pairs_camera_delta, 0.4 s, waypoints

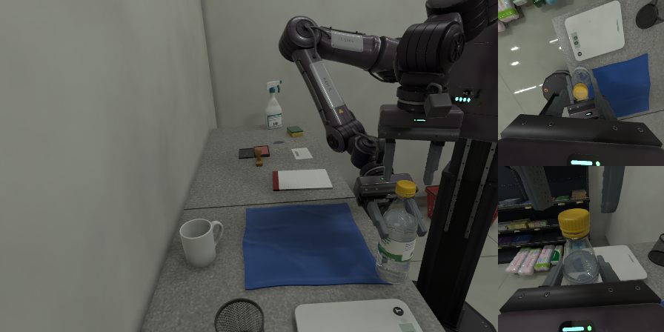R 289 121 537, 3 73 -68, -100 7 3, 59. L 280 16 501, 8 91 42, -93 -8 36, 52. Camera 519, -8 -90 -42

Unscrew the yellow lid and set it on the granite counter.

R: position x=+0 y=-1 z=+0 rotation rx=-0.1 ry=+0.0 rz=+0.0 grip=-6 | L: position x=+1 y=+10 z=+3
